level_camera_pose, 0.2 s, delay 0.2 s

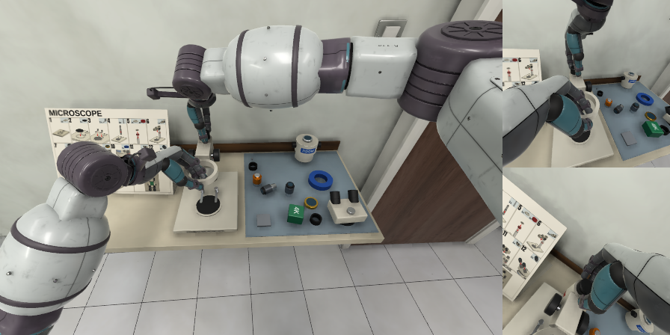R -151 385 582, 2 100 0, -12 0 99, 37, tips 20 27 153, 33 85 155, 9 84 154. L -146 431 407, 57 82 4, 7 0 -100, 5, tips 22 -47 152, 34 -73 154, 9 -72 154. Base. Head -3 43. Camera 1352, 0 68 73, 100 0 0
R462596396502600500488500599037t500500500i500500500m500500500 L464608352557582504507500400005t500500500i500500500m500500500 B500500500 E500500

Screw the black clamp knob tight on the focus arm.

R462596396500600501431500573036t501502500i500501500m500501501 L464608352557582504507500400000t502487495i499506498m499508496
